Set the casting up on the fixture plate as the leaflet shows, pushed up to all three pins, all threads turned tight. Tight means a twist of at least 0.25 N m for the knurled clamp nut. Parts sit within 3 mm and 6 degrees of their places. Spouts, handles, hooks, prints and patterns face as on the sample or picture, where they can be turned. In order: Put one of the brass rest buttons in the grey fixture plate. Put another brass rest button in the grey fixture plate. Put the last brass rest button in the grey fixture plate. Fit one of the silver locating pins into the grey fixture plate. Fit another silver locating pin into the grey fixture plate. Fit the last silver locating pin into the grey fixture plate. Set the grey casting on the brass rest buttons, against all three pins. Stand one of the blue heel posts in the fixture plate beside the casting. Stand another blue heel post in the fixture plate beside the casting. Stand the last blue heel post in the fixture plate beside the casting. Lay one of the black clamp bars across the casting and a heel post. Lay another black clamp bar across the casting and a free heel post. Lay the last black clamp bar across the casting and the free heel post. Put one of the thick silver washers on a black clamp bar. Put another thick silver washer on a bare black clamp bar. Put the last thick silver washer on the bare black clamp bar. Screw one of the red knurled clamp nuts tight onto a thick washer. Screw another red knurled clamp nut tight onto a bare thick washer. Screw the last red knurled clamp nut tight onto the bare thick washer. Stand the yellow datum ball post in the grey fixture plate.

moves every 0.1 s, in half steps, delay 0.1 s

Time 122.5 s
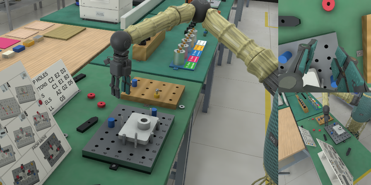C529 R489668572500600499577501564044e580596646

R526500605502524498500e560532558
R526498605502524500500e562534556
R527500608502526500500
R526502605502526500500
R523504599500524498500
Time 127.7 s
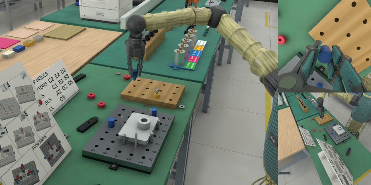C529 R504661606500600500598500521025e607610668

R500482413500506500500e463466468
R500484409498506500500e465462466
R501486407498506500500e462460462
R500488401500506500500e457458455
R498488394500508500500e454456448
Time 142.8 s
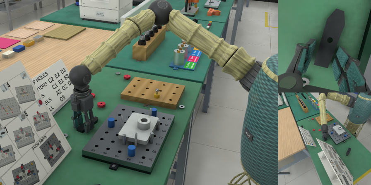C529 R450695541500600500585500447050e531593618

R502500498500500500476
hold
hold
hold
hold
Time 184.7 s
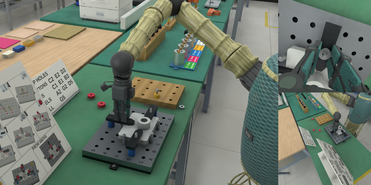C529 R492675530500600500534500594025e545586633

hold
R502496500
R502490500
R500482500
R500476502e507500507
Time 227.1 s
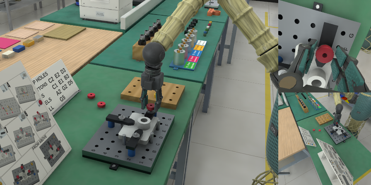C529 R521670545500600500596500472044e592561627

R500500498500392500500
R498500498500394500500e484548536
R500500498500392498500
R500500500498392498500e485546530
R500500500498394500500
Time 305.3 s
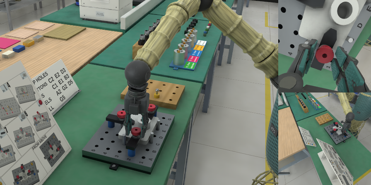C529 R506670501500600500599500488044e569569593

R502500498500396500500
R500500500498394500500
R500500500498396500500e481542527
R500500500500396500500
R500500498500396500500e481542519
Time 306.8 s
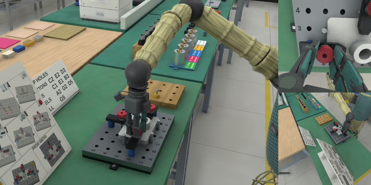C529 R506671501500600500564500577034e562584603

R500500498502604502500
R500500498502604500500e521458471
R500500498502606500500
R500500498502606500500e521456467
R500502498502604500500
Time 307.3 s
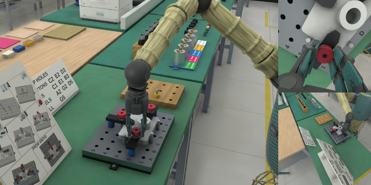C529 R506671500500600500599500489034e568572595

R500502498502604502500e527454460
R502502498502604500500
R500502498502606500500e528456450
R502502498502606500500
R502502498502604500500e531458442
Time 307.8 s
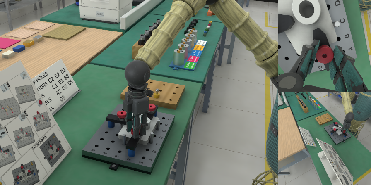C529 R506671500500600500546500411034e574560584

R502502498502604500500
R502502498502604500500e533464434
R502502498502604500500
R502502498502604498500
R502502498502606498500e533474422
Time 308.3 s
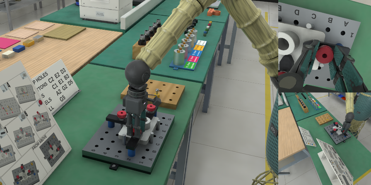C529 R506671500500600499452499413034e583550568

R502502498504604501500
R502502498504604501500e535482419
R502502498502604498500
R500502500502604498500
R500502500502598498500e531496418
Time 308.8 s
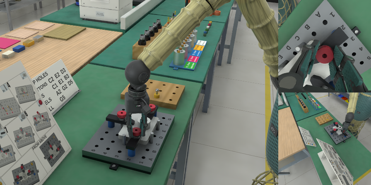C529 R506671500500600499400500492034e593544548

R500502498502562500500
R500502498502522500500
hold
hold
R500502500502506500510
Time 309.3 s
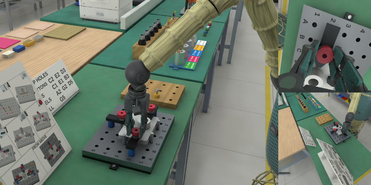C529 R506671500500600500404500529034e597543537

hold
R500502498500466500500e485502530
R502500500500420498500
R499500504498398498500
R500500500498394500500e462510585
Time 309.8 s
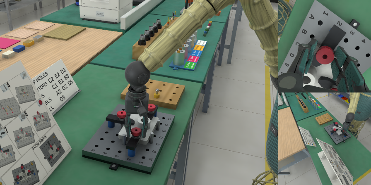C529 R506671500500600501400500494044e595544542

R500498498498396500500
R500500498500394500500
R500500500500396500500e464526575
R500500498498396500500
R500500500498396498500
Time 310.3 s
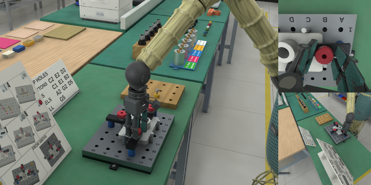C529 R506671500500600500450500413044e585548563

R500500500498396498500e465536567
R500500500500396500500
R500500500500396500500e468542562
R502498498498396500500
R500500500498396498500
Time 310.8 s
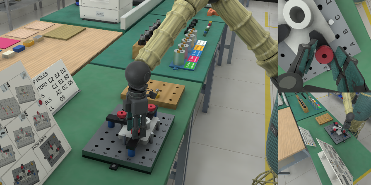C529 R506671500500600500544501410044e576558581

R500500500500396498500e470546548
R500500498500396500500
R500500500498394500500
R500500500498394500500e476548539
R500500498500396500500
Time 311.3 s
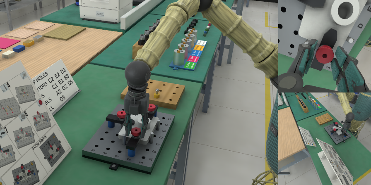C529 R506671501500600500599500488044e569570593

R500500498500396500500e477546531
R502500498500396498500
R500502500498396498500
R500500500498396500500e482542523
R500500498500396500500
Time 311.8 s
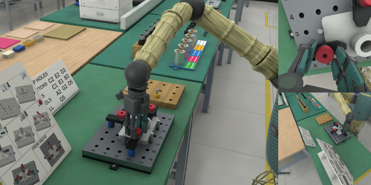C529 R506671500500600500565500576044e563582601

R500500500500396500500e485540518
R500500498500400500487
R500500500500432500500
R502500500500476500500
R502500498500534500500e502494498
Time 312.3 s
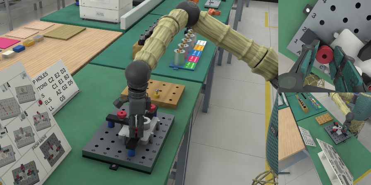C529 R506671501499600500492500600034e560590606

R502500498500580500500
R502500498500602500500e512466486
R502500498500606500500
R502500498500606500500e515462480
R502500498500606500500
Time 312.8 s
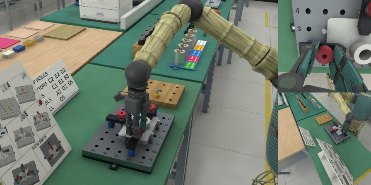C529 R506671501500600500564500576034e562584603

R503500496502604500500e518460475
R501500496502604500500
R501500496502606500500e519458467
R500502498500606500500
R500502498500606500500
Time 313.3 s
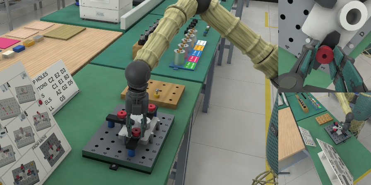C529 R506671501500600500599500488034e567573596

R500502498502604500500e525456459
R500502498502606500500
R500502498502604500500e528456452
R500502498502604500500
R500502498502604500500e529458442
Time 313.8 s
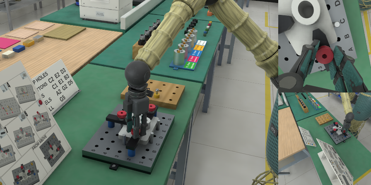C529 R506671501500600499546499411034e574561585

R500502498504604501500
R500502498504604501500e533462434
R500502498504604501500
R500502500502606500500
R500502500504606501500e535470422
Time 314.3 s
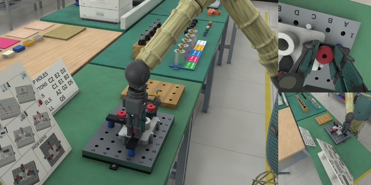C529 R506671500500600499451499413034e582551569

R500502500504604501500
R500502500502604500500
R500502500502604500500e535486417
R500502500504604499500
R500502500504596499500e531494420
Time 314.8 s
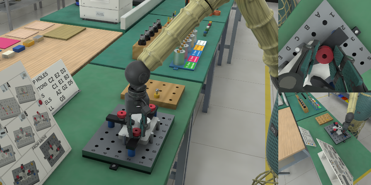C529 R506671500500600499400500492034e592544549

R502502500502562500500
hold
R502502500502502500500
hold
R500502500502500500510
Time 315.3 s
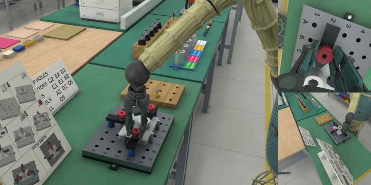C529 R506671500500600500404500529033e596543538

R502502500502506500500
hold
R500500498500466500500
R500500500498420500500e471504566
R499500504498398498500
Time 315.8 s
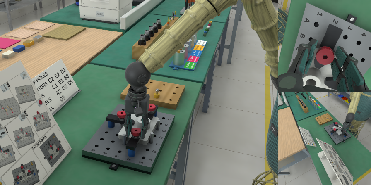C529 R506671500500600500401500514044e596544539

R500498502500394500500e465514583
R501498496500396500500
R501498496498396500500
R500500500498396498500e461526577
R500502502498396500500
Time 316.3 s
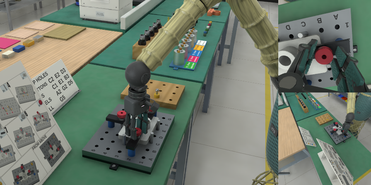C529 R506671500500600500434500425044e587547560

R500500500498396500500e465534569
R500498498500394500500
R500500500500396500500e466540561
R500502500500396498500
R500500500498396498500e467546556
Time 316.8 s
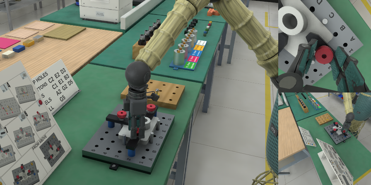C529 R506671500500600500526500403044e577556579

R500500498498396500500
R500500500498396500500e472546548
R502500498500396500500
R500500500500396500500e473548540
R500500498500396500500
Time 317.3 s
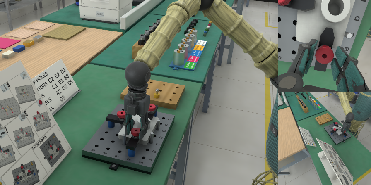C529 R506671500500600500595500469044e569568592

R500500500498396498500
R500500500498394498500e479546531
R500500498500394500500
R500500500500396500500e482542525
R502500498500396500500
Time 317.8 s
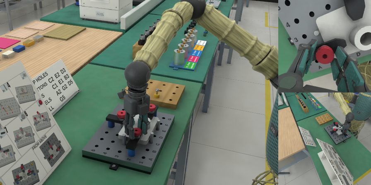C529 R506671500500600500579500562044e564580600

R500500498498396500500e482542522
R500500498498396498500
R500500500500402498485e488536514
R500500500500432500500
R500500500500476500500
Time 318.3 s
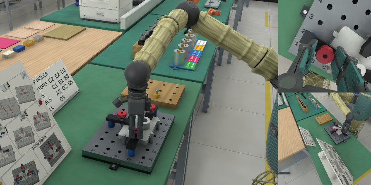C529 R506672500500600500498500600037e559591605

R500498498500534500500
R500500498500582502500e509474491
R500500498500602502500
R500500498500606500500e515464484
R500500498500608500500
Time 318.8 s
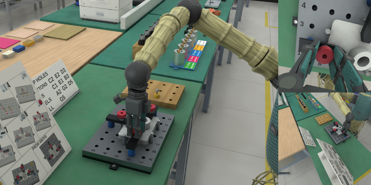C529 R506672501500600500549500587033e561587604

R500500498502610500500e518458478
R500500498502612500500
R500500498502610500500e519456471
R500500498502612500500
R500500498502610500500e522454463
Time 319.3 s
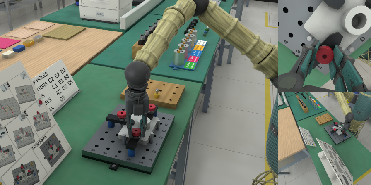C529 R506672501500600499600500502033e566576598

R500500498504610501500
R500500498502612500500e526454453
R500500498502610500500
R500500498502612500500e529454446
R500502498504610501500
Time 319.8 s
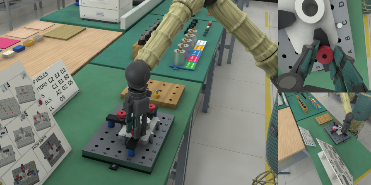C529 R506672501500600499552499415033e573563587

R500502498504610501500e532456436
R500502498504610501500
R500502498504610499500
R500502498504610499500e535464422
R500502500504610499500
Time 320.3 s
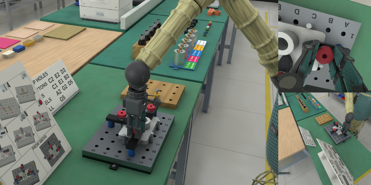C529 R506672500500600499453499412033e582552571

R500502500504612499500e538474415
R500502500504608499500
R500502500504574499500
R500502500504530499500
hold
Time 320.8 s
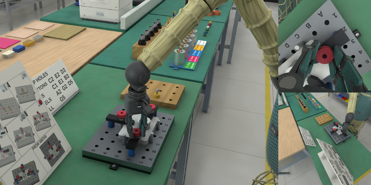C529 R506672500500600500403499476033e591545552

hold
R500502500500502500510
hold
R500500500
hold
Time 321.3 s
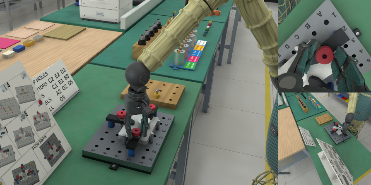C529 R506672500500600500403500477043e591545551

hold
hold
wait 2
R502496498
R502490500e499498508
R500480500
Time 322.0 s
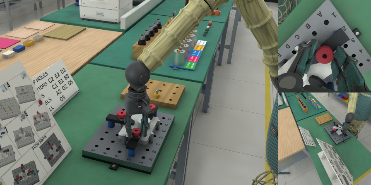C529 R506671500500600500403500477043e591545550

R500470502
R503468505
R506470513
R508476528
R512482542
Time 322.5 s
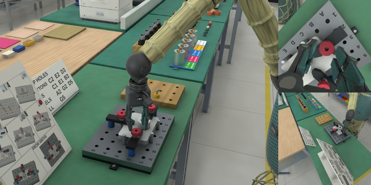C529 R507664503499600500403499477043e594542553

R515488557e515486543
R519490572e518484553
R519494582e521482558
R524498591e525484561
R527500599e528484565
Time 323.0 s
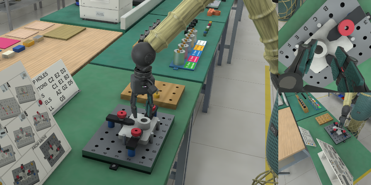C529 R511661521499600500403499477043e600537566

R528502604e528486565
R528504606e528488565
R528506606e528492565
R528506604e530494566
R526508603e528498563
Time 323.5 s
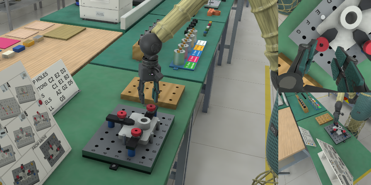C529 R519662550499600499403499477043e608533585

R526510605e528500563
R526512603e529502561
R526512601e529502559
R527514599e527504557
R524516593e524506550
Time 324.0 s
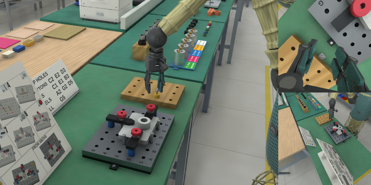C529 R526665578499600499403499477043e617533603

R521518582e519508544
R517518570e514508537
R514520555
R512522542
R508522526
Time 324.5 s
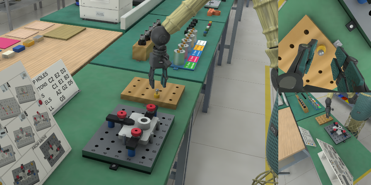C529 R531671598499600500403499477043e622536615

R504518513
hold
R500502500
hold
hold
R496506501
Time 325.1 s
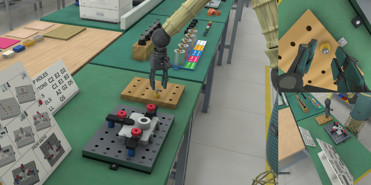C529 R532674601500600500403500477043e621537617

R493514503
R495528503
R500538502e475516506
R500544498
R500542498
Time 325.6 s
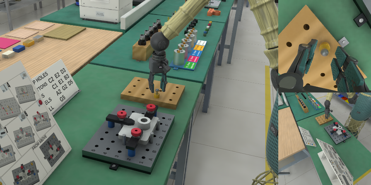C529 R531680601500600500403500477043e616539617

R500532500500500500500
R500520500
R500510500
hold
hold
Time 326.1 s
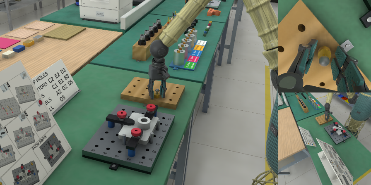C529 R531688601500600500403500477043e611542617

R500498498500500500475
hold
hold
hold
hold
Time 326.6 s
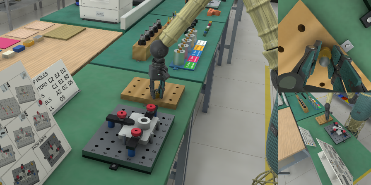C529 R531688601500600500403500477025e611542617

hold
R500500500500500500504
R500498500
R500494500
R500480498
R500466498
R499458496e526488504
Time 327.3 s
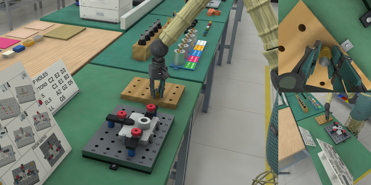C529 R531686601500600500403500477025e612541617

R495458493e522490503
R486466488e511494496
R479472480
R468478473
R459482465
